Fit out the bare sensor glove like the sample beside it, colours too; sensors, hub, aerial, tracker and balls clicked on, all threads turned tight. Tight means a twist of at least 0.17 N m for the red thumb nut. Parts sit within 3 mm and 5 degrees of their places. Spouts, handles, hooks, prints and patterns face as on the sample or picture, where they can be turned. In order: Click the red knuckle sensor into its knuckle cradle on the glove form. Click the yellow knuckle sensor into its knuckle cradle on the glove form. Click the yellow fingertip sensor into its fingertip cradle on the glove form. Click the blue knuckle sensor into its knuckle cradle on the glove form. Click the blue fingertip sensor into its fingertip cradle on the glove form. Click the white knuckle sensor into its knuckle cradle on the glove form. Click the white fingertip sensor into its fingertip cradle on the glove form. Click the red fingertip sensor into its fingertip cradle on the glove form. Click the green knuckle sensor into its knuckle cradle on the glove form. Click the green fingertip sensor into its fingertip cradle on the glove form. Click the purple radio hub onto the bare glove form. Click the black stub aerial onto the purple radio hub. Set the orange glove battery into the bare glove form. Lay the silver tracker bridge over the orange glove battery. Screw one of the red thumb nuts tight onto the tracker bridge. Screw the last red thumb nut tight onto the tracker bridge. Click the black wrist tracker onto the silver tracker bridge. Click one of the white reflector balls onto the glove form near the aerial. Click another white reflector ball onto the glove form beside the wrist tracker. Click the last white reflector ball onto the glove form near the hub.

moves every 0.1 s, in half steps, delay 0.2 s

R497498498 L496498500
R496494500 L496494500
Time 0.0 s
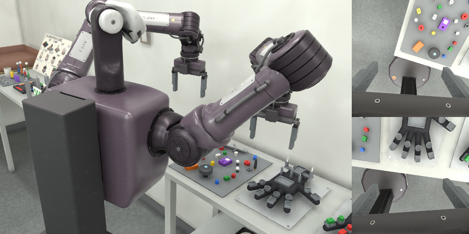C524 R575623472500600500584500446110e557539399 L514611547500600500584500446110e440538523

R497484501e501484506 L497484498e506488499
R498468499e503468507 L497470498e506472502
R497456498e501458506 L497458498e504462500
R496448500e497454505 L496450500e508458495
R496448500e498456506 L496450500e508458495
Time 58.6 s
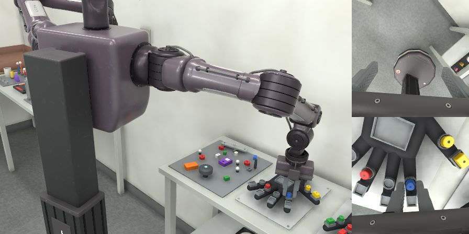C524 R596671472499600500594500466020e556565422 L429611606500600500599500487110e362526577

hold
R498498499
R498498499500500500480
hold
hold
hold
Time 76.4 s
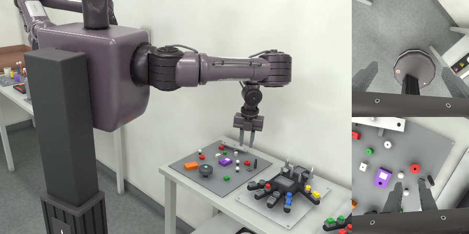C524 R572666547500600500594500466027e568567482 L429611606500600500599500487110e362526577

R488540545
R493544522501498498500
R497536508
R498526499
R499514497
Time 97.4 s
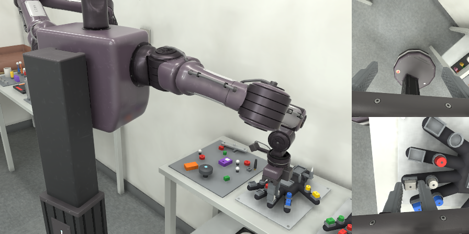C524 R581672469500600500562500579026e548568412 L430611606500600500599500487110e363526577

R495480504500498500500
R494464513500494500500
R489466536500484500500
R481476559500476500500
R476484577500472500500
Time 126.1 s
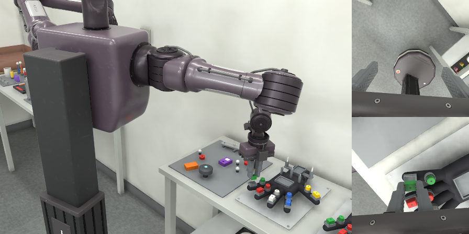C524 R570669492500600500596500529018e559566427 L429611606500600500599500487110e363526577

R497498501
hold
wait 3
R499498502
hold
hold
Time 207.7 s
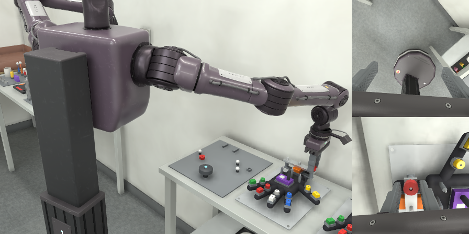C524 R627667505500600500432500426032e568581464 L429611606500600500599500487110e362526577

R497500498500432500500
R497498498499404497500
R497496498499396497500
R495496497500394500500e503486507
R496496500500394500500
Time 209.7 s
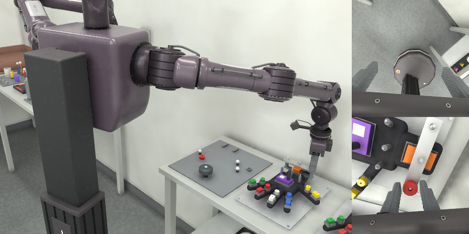C524 R626667504500600500519500598032e570572464 L429611606500600500599500487110e362526577

R496498500498462499500
R497498501
hold
R497498498500500500469
hold
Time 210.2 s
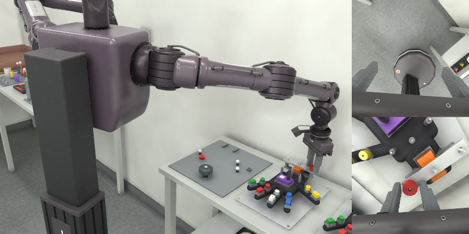C524 R627667504500600500482500598032e570571464 L429611606500600500599500487110e362526577

hold
hold
hold
hold
R496496500500524500500
R496496500500566500500
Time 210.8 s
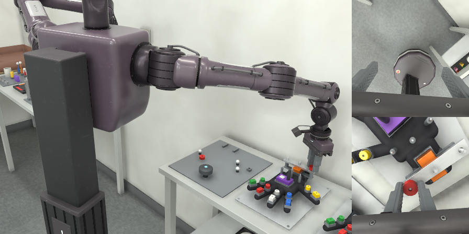C524 R627667504500600500482500598024e570571464 L429611606500600500599500487110e362526577

R497496501500594500500
R497496501501602498500
R496496500501584498500
R496496500502542501500
hold
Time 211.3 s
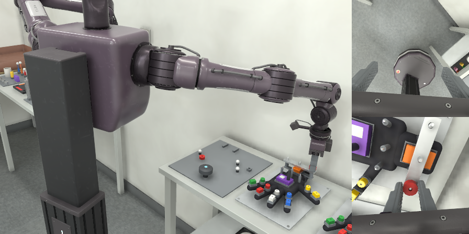C524 R626667504500600500553500585025e569573463 L430611606500600500599500487110e362526577

hold
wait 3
R499498497
hold
hold
hold
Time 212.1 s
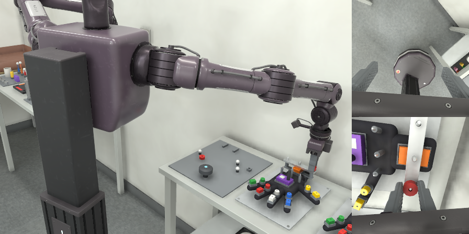C524 R626667504499600500557500582024e569574464 L429611606500600500599500487110e362526577

R499498497499544497500
R499498497498588499500
R497498498502602501500
R494498501502602501500e498504506
R496496500500606500500
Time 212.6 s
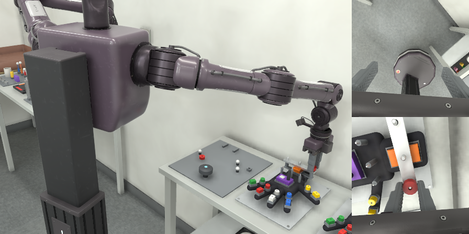C524 R627667504500600500590500544025e569575464 L430611606500600500599500487110e362526577

R497496501500600500500
R498496499500564500500
hold
hold
hold
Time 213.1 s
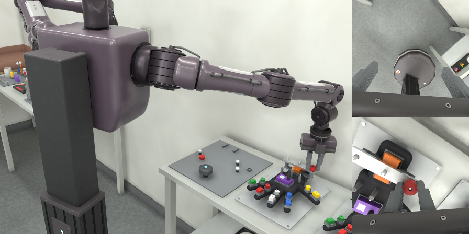C524 R627667504500600500598500480023e569576464 L429611606500600500599500487110e362526577

R498498499501534498500
R498498499501560498500
R497498498500546500500
hold
hold
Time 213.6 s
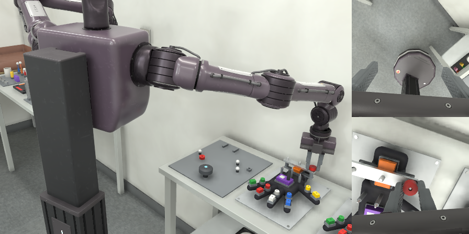C524 R627667504500600500589500454025e569577463 L429611606500600500599500487110e362526577

R498498499500502500510
R498498499500502500508
hold
hold
hold
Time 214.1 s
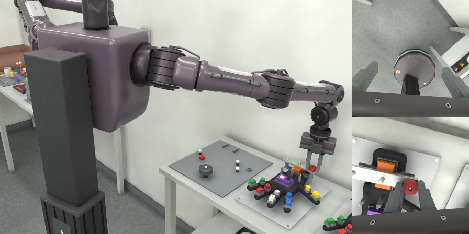C524 R627667504500600500588500453024e569577464 L429611606500600500599500487110e362526577

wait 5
R496498500
hold
hold
R494476498
R490458501500496500500
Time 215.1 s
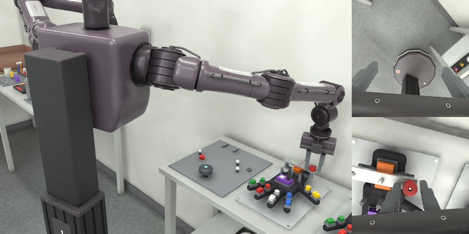C524 R627667504500600500588500452032e569577464 L430611606500600500599500487110e362526577

R471460512500488500500
R447470523500478500500
R430480531500472500500
R421486537500468500504
R416492541500466500500
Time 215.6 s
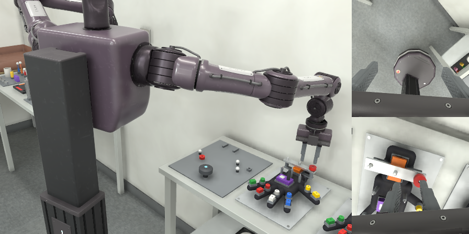C524 R619659508500600500593500464032e569573456 L429611606500600500599500487110e362526577

R414494542500466500500
R414496542500466500500e501496503
R412496544500464500500
R412496544500464500500
R411500542500464500500e504496524
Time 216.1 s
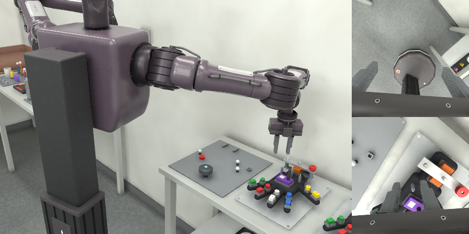C524 R596658520501600500600499496036e569572454 L429611606500600500599500487110e362526577

R414500542502466501500e505488532
R412496544502466501500e506482542
R412498541499464502500e506478547
R414498542500464500500e504482557
R414500542500466500500e501486558
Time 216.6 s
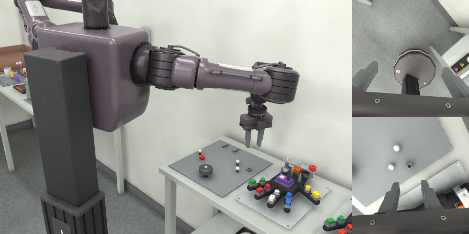C524 R572658532500600500595500530036e570569462 L429611606500600500599500487110e362526577

R414504542500466500500e498482565
R416508541500466500500e494492568
R416512541500464500500e489506572
R417524540499464502500e486514570
R421534537502466501500e482520569
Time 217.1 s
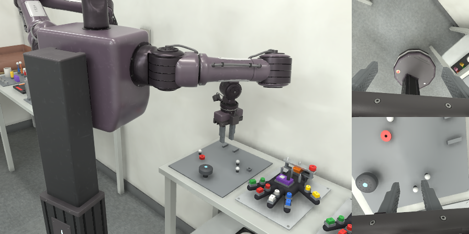C524 R549659544501600500580499560036e569566479 L429611606500600500599500487110e362526577

R436546530502468501500e480524561
R453554522500472500500e479522555
R472552513500476500500e483524537
R488548504502482501500
R497538498502490501500
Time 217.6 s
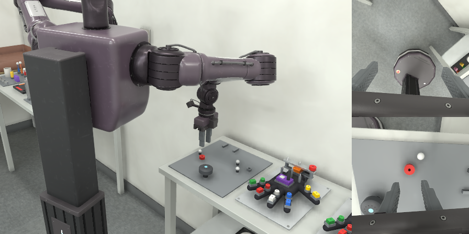C524 R531671552500600500558500581036e564572494 L429611606500600500599500487110e362526577

R499526497
R501512498
R501502498e497510501
hold
hold
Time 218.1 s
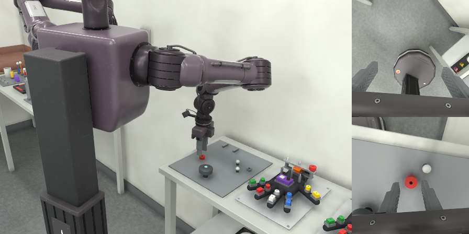C524 R530679553500600500553500585036e563576495 L429611606500600500599500487110e362526577

hold
hold
R501498498
R504500498
hold
hold
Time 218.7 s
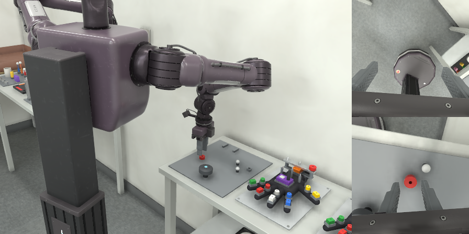C524 R531679553500600500553500585036e563576495 L429611606500600500599500487110e362526577

hold
R499514497
R498530496
R498530496
R500522500
R501512498
